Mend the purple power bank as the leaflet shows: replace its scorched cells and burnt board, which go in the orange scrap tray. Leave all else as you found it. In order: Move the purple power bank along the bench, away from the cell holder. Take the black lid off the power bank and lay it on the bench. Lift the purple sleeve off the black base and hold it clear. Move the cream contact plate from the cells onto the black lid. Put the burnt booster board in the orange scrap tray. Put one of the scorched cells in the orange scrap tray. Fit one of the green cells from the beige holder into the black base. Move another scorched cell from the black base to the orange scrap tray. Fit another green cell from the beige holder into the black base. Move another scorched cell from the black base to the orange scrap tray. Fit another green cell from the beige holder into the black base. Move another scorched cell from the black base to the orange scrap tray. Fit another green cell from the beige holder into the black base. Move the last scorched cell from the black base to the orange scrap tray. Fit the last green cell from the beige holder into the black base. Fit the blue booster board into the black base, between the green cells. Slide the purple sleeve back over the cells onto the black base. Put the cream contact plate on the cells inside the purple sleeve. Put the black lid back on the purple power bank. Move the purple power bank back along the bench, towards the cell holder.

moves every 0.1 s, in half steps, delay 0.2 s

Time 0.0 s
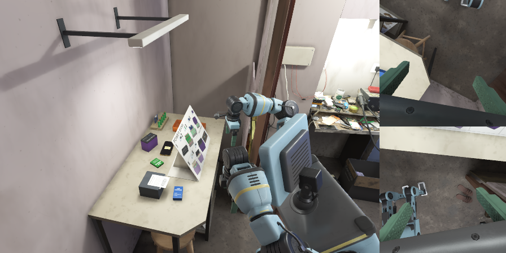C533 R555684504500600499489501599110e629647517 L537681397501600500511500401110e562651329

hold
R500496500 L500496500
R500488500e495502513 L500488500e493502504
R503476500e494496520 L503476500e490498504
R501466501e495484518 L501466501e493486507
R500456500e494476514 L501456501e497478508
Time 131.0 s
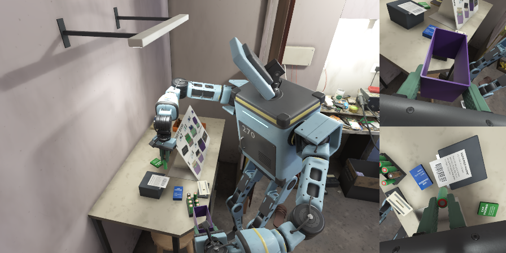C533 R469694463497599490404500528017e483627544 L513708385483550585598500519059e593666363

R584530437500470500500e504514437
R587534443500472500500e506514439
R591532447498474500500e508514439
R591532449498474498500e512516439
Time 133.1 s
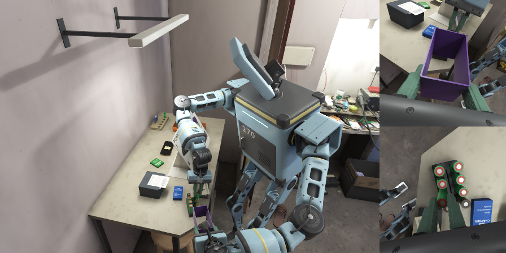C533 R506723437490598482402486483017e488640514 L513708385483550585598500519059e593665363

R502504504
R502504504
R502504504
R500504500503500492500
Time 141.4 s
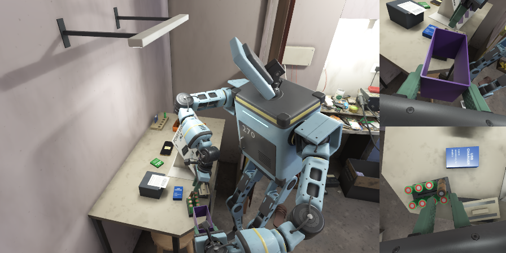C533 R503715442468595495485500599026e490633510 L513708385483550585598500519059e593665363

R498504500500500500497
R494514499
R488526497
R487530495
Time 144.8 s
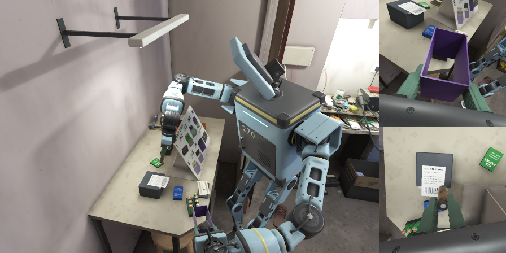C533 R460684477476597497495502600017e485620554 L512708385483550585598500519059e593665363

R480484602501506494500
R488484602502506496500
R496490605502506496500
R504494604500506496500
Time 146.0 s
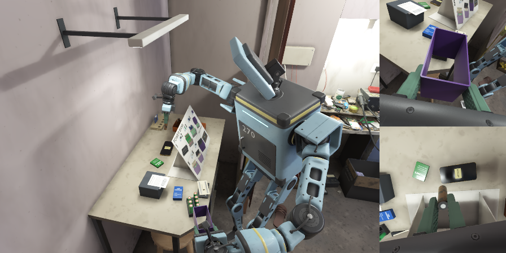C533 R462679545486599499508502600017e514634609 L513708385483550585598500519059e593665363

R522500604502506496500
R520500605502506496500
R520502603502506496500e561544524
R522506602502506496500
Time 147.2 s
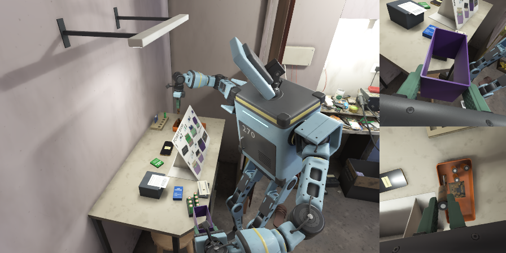C533 R479693611497600500520501598017e555651626 L513708385483550585598500519059e593665363

R520560556
R514544539502502498500
R508524521
R503508508500502500500
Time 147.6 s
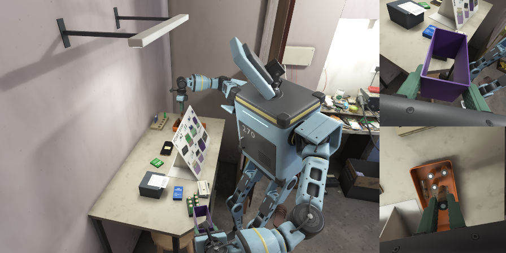C533 R483706623500600500523500597017e561654626 L513708385483550585598500519059e593665363

R500500500
hold
hold
hold
R500524498
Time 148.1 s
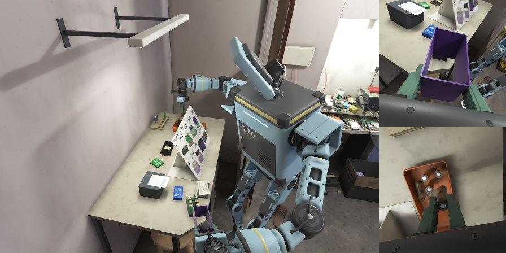C533 R484707624500600500524500597017e561654626 L513708385483550585598500519059e593665363

R502552498
R502570500e496516496
R500578500e496518496
R500568498e494516497
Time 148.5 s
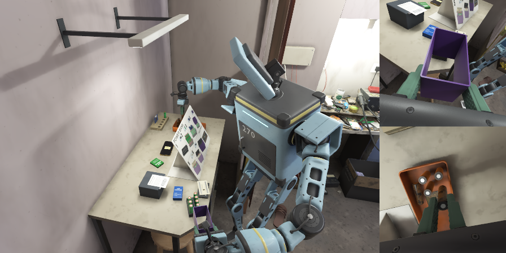C533 R484717624500600500524500597017e561655626 L512708385483550585598500519059e593666363

R498546498500500502510
R500526500500500500508
hold
hold
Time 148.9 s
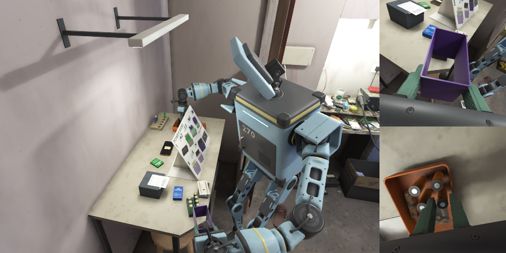C533 R484728624500600500524500597025e560658625 L513708385483550585598500519059e593665363

hold
hold
R500476500
R496452504
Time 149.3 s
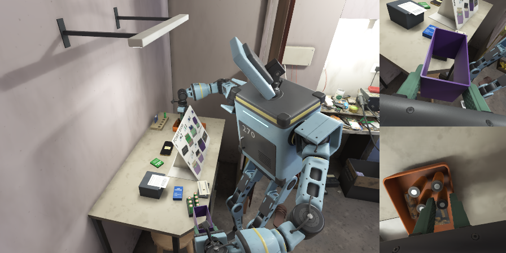C533 R484728624500600500524500597025e560658625 L513708385483550585598500519059e593665363

R477444516500502504500
R453450533503504506500e472492499
R434462547503506508500e455490496
R425476554503506510500e441490494
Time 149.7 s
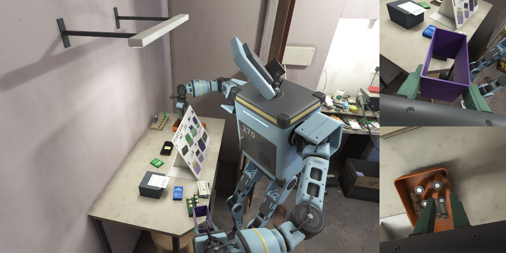C533 R479717627497600500525500597025e557655626 L513708385483550585598500519059e593665363

R421490556505506512500
R419500556505508512500
R417506556503508512500
R421514552503506512500
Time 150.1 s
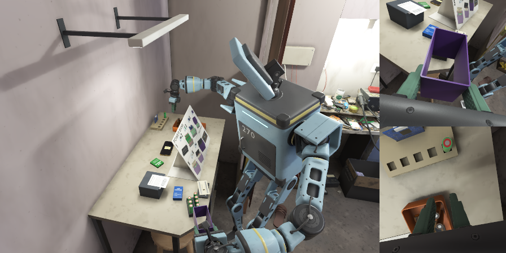C533 R462714639490599503530500595025e543652623 L513708385483550585598500519059e593666362

R438514544505506510500
R455510535505506508500
R476506518
hold
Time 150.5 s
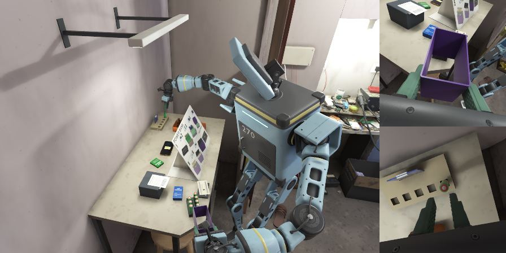C533 R448716649483598506535500594025e528646618 L512708385483550585598500519059e593666362

R500502502500500502500
hold
R500502500
R500514500e494488499
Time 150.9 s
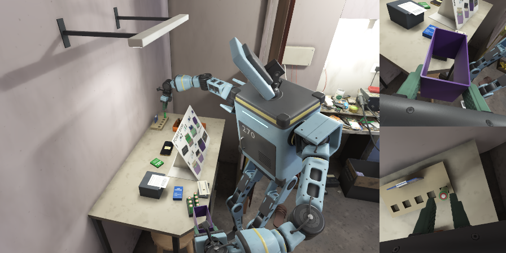C533 R447716650482598506535500594025e527646618 L513708385483550585598500519059e593666362

R502528500
R502532500
R500530500
R500528500
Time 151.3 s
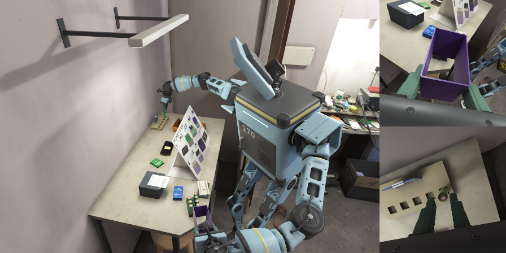C533 R447721650482598506535500594025e525644617 L513708385483550585598500519059e593665363

R500524500
R500514500
hold
hold
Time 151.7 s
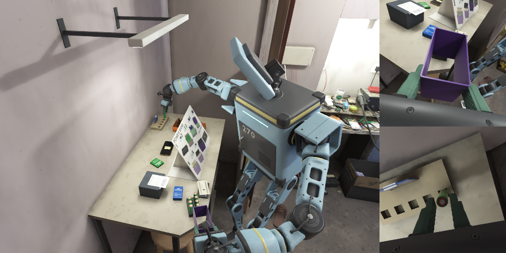C533 R447726650482598506535500594025e522644615 L513708385483550585598500519059e593665363

R500500500500500500484
hold
hold
hold
hold
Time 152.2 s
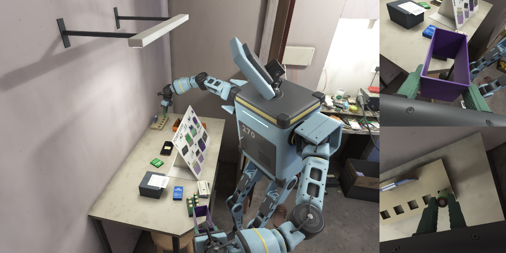C533 R447726650482598506535500594017e522644615 L513708385483550585598500519059e593665363

hold
R500490500
R500478500
R500458500e519496512
R500438500e524494516
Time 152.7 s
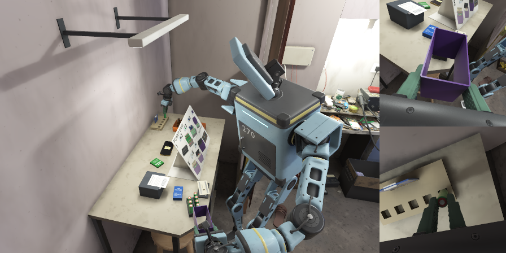C533 R447724650482598507535500594017e523644616 L512708385483550585598500519059e593665363

R500416498
R501402494502498500500
R509406467500490500500
R516424436500482500500
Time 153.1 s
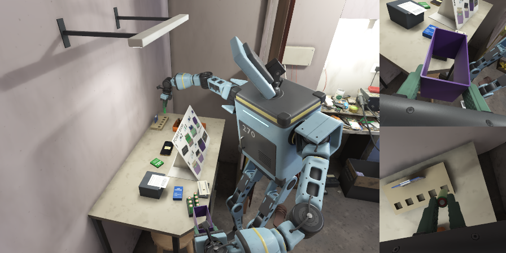C533 R447707649482598507534500594017e529643619 L513708385483550585598500519059e593665363

R518442414500478500500
R516454400500476498500
R512462394500474498500
R507470391498472498500
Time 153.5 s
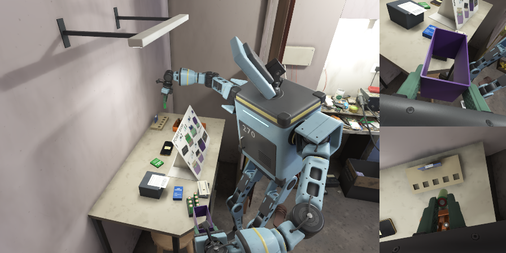C533 R451693632481598504520500598017e538644623 L513708385483550585598500519059e593665363

R505478389498472498500
R499482388498472500500e487500495
R495488386498472500500e475500490
R493492388498474498500
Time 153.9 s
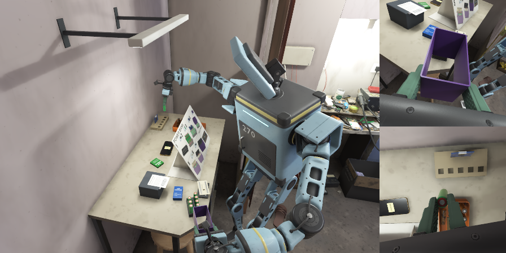C533 R451687609480598500499500600017e538643623 L513708385483550585598500519059e593665363

R489496389500476498500
R487500391500476500500
R485502391498474500500
R485500391498474500500
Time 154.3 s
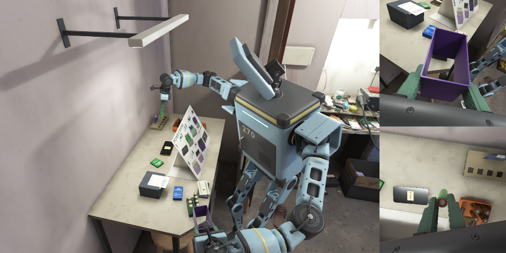C533 R449686584481598497480499598017e529641619 L513708385483550585598500519059e593665363

R487500391500474500500
R487500389500476500500
R485500391498476500500
R485500393498474500500e441478452
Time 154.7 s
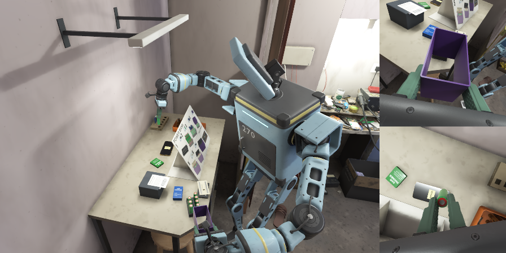C533 R446686560482598493462500592017e516638611 L513708385483550585598500519059e593665363

R487500391500474500500e440478444
R485496393500476500500e442480437
R487502391500476500500
R485500393498476500500
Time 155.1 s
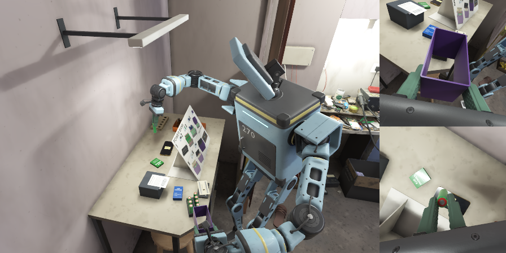C533 R442686536484598490445500583017e503634599 L513708385483550585598500519059e593665363

R487502393500476500500
R485498393500476500500
R487500393498474500500
R491502390498474502500e464490415
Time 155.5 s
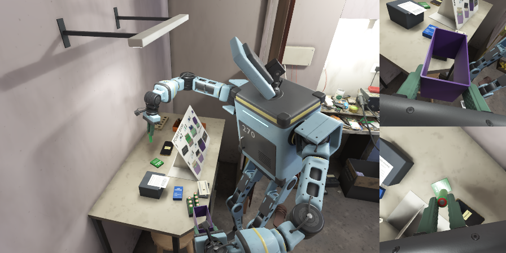C533 R439686512487598487430500572017e492632582 L513708385483550585598500519059e593665363

R498504394500474502500e469490413
R506506393500472500500e475498414
R515508392498470500500
R526516397500470500500
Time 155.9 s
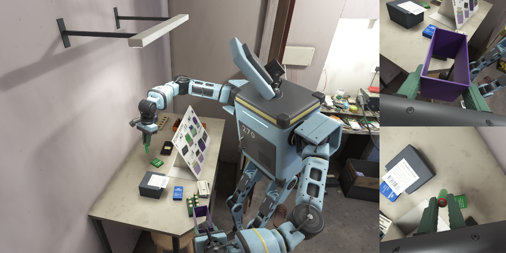C533 R438687491489598485418500558017e486630567 L513708385483550585598500519059e593666363

R536518400500470502500
R547522405498468502500e495508430
R558526414498468500500e500508440
R567528421500470500500e501512446
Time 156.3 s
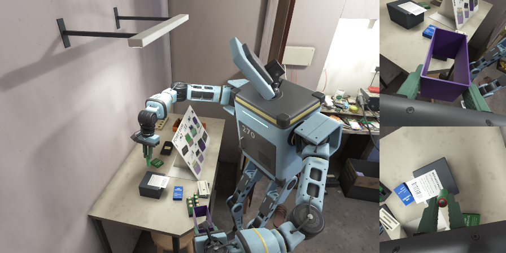C533 R446691466494598482406500534017e483633545 L512708385483550585598500519059e593665363

R578534430500470500500e501516454
R584536439500470500500e502516462
R589530447498472500500e505512465
R594538455500474498500e505518467
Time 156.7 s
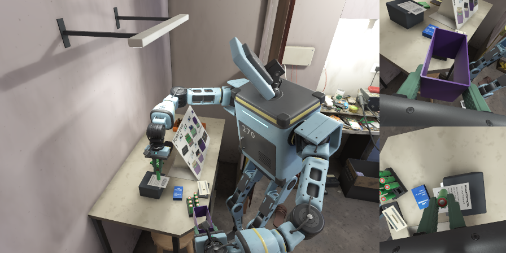C533 R460697451497598481401500514017e483635537 L513708385483550585598500519059e593666363

R595538461500474500500e505516467
R593538467500476500500e505516467
R578530472500480500500
R558520480500486498500
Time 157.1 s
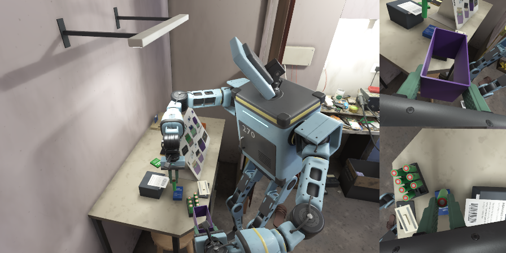C533 R483707441501598481400500492017e484639527 L513708385483550585598500519059e593665363

R533512491500492498500
hold
R500500500
hold
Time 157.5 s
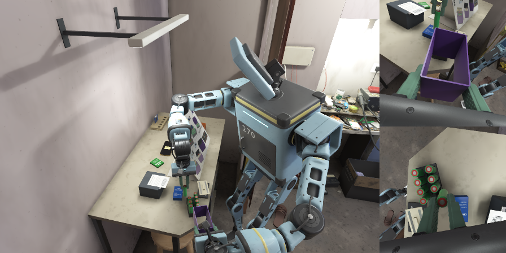C533 R491710438503598481401500485017e485641524 L513708385483550585598500519059e593665363

R500502502
R503512514498498496500
R504526524497496492500
R508542517497498488500
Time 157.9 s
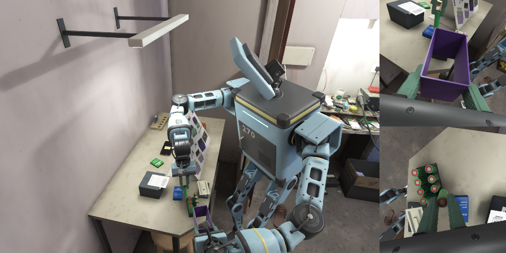C533 R491711439504598481401501484017e485642525 L513708385483550585598500519059e593665363

R511548507496500484500
R510544503497500486500
R506532501499500490500
R504520500499500494500
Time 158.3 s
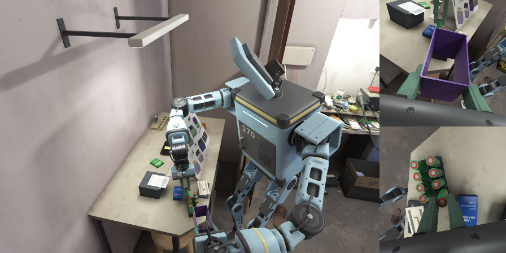C533 R493720442515597479402511483017e484650529 L513708385483550585598500519059e593665363

R502514500e502502498
R498508500
R496502502
R496502502
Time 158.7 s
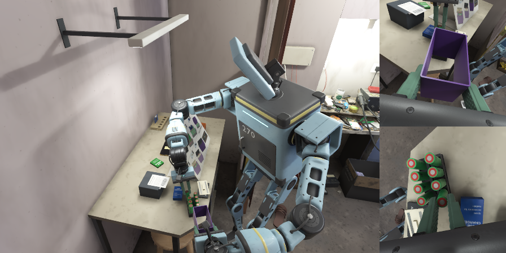C533 R494724442517596478402514483017e485651528 L512708385483550585598500519059e593665363

R496502502
R500504502501500508500
R504506502503500514500
R506502499503500512500
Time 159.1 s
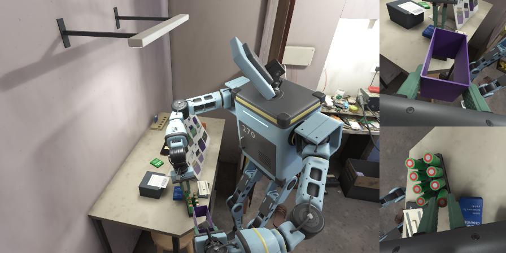C533 R493724442515596479402512483017e485651529 L513708385483550585598500519059e593665363

hold
hold
R500500500500500498500
hold
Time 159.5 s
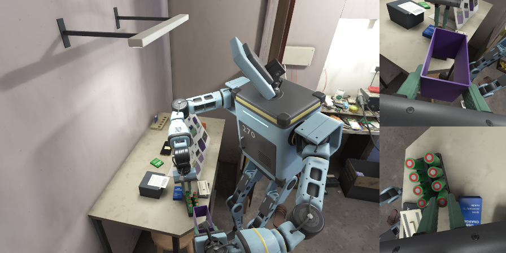C533 R494725442510597480402506483017e485650527 L513708385483550585598500519059e593665363

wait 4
R502500502
hold
hold
hold
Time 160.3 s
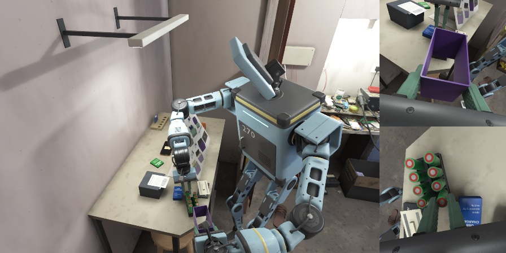C533 R494725442510597480402507483017e485650528 L513708385483550585598500519059e593665363

R506504499501500508500
R510508497503500514500
R508512497503500510500
R504514498500500504510
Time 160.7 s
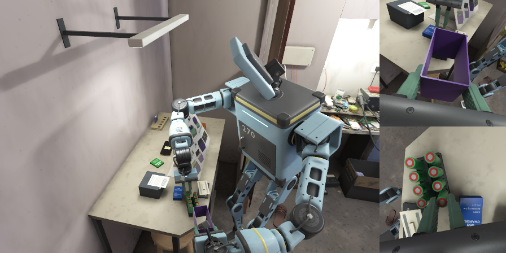C533 R495726442505598481401502483017e485649526 L513708385483550585598500519059e593665363

R500510498500500502507
R500502500500500500500
R500500500
hold
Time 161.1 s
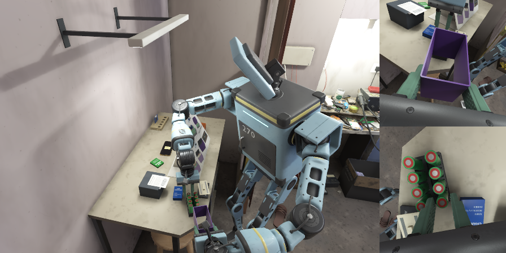C533 R495728442503598481401500483024e485650525 L513708385483550585598500519059e593665363

hold
hold
R500472500
R494444503
R469428509500506500500e492456519
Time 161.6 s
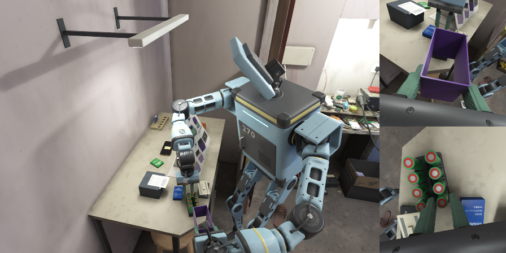C533 R496726442503598481401500483024e485649526 L513708385483550585598500519059e593665363

R445430515500514500540e491456527
R424434520500520502540e493464531
R414444523498520502540e495472531
R406442523498522500540
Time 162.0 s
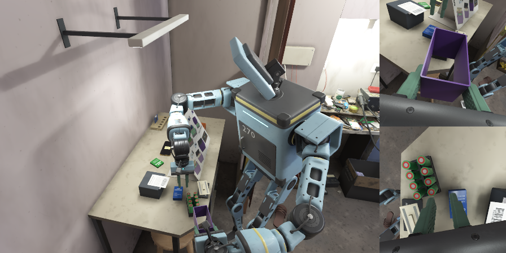C533 R485710445501598481400499493040e483641531 L513708385483550585598500519059e593665363

R410448527500522500534
R411446533500524502500
R413448539498524502500
R418450548498526502500
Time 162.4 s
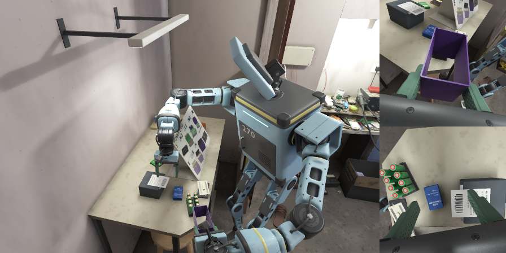C533 R465698451497598480400499510088e483635537 L513708385483550585598500519059e593665363

R423452558500528502500e502474540
R430454567500528502500e502474544
R437458579498528502500e503478556
R450466585498528502500
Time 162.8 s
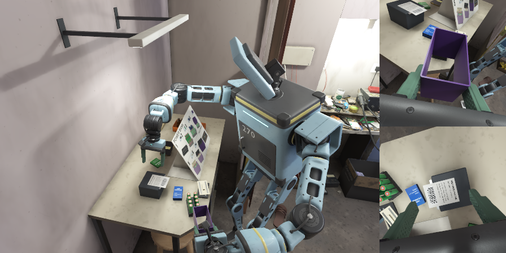C533 R448687463491598480405498530088e483631546 L513708385483550585598500519059e593665363

R459470594498528502500
R470476601500528502500
R480482602500528500500
R490486605498526500500e524494584
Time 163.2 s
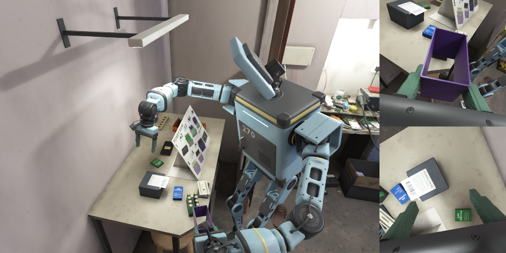C533 R439680484486597481413497550088e485628562 L513708385483550585598500519059e593665363

R498492607498524502500
R506496606500522502500
R511500607500522500500
R510498605500522500500
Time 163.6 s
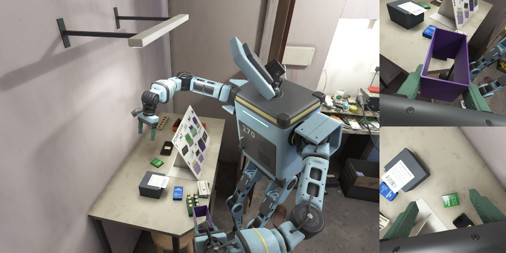C533 R438678508481597483425497566088e492629581 L513708385483550585598500519059e593665363

R510498605500522500500
R513500607500522500500
R513500609500522500500
R513500609500522502500
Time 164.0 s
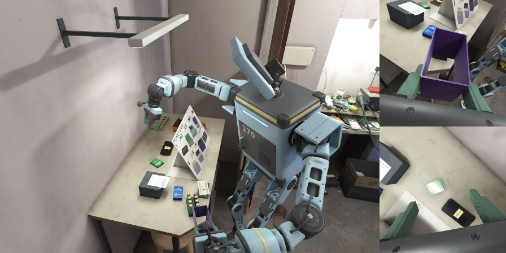C533 R441678531478597486437497577088e502632598 L513708385483550585598500519059e593665363

R512500605498522502500
R513500607498522500500
R511500607500522500500
R511500607500522500500
